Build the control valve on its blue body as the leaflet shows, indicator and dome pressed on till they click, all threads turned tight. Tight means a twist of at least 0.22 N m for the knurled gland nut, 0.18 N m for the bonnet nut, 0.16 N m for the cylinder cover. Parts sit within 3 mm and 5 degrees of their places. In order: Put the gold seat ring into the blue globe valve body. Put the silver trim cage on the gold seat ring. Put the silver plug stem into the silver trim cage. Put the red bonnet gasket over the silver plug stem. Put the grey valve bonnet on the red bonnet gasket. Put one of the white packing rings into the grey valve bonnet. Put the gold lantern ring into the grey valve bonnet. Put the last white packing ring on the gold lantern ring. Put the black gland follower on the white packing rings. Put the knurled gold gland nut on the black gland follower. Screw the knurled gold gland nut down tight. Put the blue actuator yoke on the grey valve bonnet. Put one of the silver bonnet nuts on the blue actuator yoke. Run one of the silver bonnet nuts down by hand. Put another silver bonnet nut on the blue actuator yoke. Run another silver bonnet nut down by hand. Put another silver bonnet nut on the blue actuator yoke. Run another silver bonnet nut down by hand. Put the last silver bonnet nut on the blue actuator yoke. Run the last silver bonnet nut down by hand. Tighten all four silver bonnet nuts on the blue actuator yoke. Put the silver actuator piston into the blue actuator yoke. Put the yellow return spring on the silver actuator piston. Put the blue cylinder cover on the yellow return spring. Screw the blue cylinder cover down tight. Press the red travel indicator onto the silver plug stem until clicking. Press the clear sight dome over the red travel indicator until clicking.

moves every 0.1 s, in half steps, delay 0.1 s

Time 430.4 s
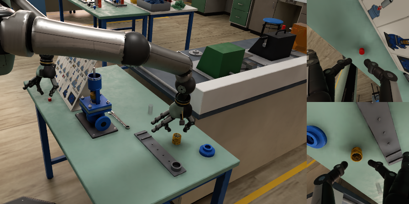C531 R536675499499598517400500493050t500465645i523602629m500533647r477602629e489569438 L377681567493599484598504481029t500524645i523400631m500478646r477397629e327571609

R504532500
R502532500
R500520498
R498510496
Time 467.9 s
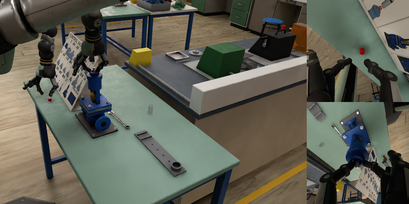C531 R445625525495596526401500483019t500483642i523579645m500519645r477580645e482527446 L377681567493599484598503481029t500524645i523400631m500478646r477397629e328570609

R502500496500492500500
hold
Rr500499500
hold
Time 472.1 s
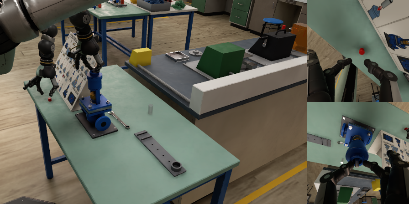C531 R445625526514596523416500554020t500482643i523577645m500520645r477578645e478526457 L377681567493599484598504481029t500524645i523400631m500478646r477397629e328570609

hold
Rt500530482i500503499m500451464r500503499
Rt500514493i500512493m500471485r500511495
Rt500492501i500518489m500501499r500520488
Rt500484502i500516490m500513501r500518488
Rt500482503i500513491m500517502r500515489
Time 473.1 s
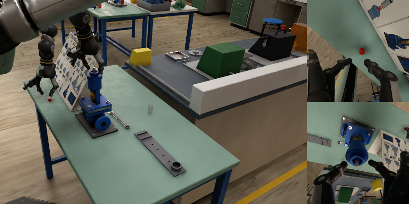C531 R445625526514596523416500554053t500463645i523600631m500534647r477602630e478526457 L377681567493599484598504481029t500524645i523400631m500478646r477397629e328570609

hold
hold
hold
R502474494500506500500t500502500m500498500 L506504504
R507450488498508500500t500505500m500495500 L510506510
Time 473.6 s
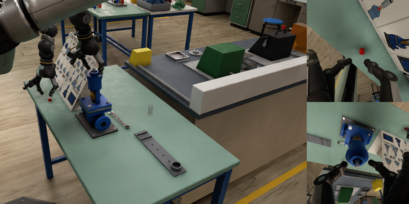C531 R445625526514596522416500555051t500465645i523602629m500534647r477602629e478526457 L377681567493599484598504481029t500524645i523400631m500478646r477397629e328570609

R521444473t500505500m500495500 L508504508
R536448456498504502500t500505500m500495500
R553468438496506504500t500505499i500500501m500492498
R561492429496506504500t500516496i500498502m500476492r500496504e520504415
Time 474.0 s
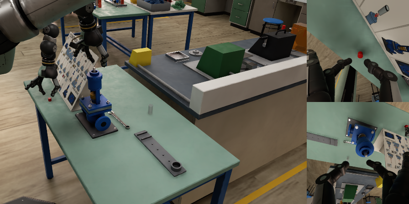C531 R451613519514597520419500558042t500469645i523602629m500529647r477602629e479520448 L379682569493599484598504481029t500524645i523400631m500478646r477397629e329571609

R566514425496506504500t500502499i500500501m500496499r500500499e518514417
R564530427494506504500t500499501m500505502r500501499
R557540429494506504500i500501499
R555544429496506502500
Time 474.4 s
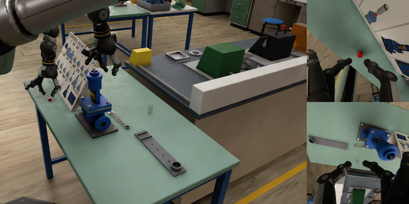C531 R466617504512598516422500562030t500474644i523602629m500522646r477602630e483523429 L379682569493599484598504481029t500524645i523400631m500478646r477397629e329571609

R553546428498506502500m500503500
R550550426496504502500t500499500
R546552426498502500500e499536432
R544552426
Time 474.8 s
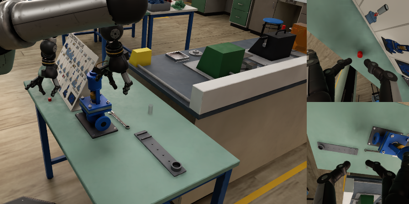C531 R477628488511599513424500565037t500472645i523602629m500527646r477603629e486533412 L379682569493599484598504481029t500524645i523400631m500478646r477397629e329571609

R540550426
R533546430
R527540437
R518530449
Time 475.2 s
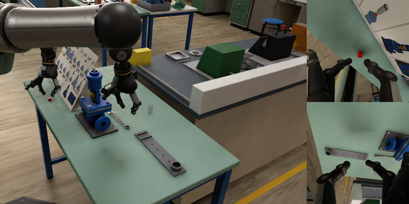C531 R486639473511598514424500565038t500472645i523603629m500527646r477603629e484542396 L379682569493599484598504481029t500524645i523400631m500478646r477397629e329571609

R510520466
R505510480
R502504490
hold
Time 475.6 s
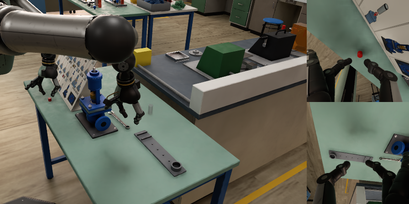C531 R489643466512598514424500565038t500472645i523603629m500527646r477603629e481546388 L379682569493599484598504481029t500524645i523400631m500478646r477397629e329571609

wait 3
R498498500
hold
R498498500
hold
hold
L502516498
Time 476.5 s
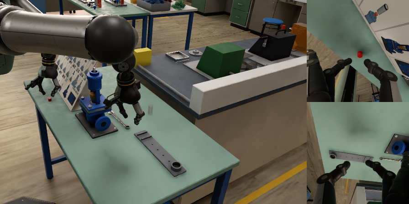C531 R489643466512598514424500565038t500472645i523603629m500527646r477603629e481546387 L379682569493599484598504481029t500524645i523400631m500478646r477397629e329571609

L506532498
L504532500498500500500
L502524500
L498514500
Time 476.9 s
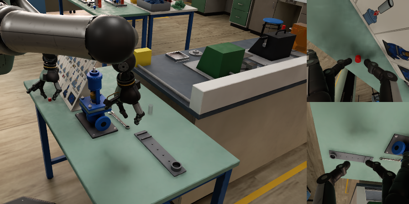C531 R489643466512598514424500565038t500472645i523603629m500527646r477603629e481546387 L380688569493598483598504481029t500524645i523400631m500478646r477397629e331573608

L498506500
hold
hold
hold
Lt500498500i500498498m500503500
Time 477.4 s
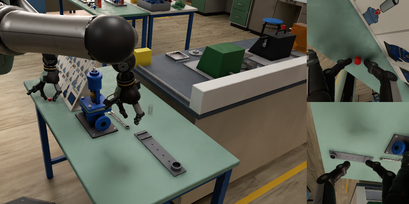C531 R489643466512598514424500565038t500472645i523603629m500527646r477603629e481546387 L380689569494598483598503481028t500524644i523400631m500478646r477397629e332574608

Lt500496500m500505500
hold
Lm500505500
Lt500496500m500505500
Lm500505500
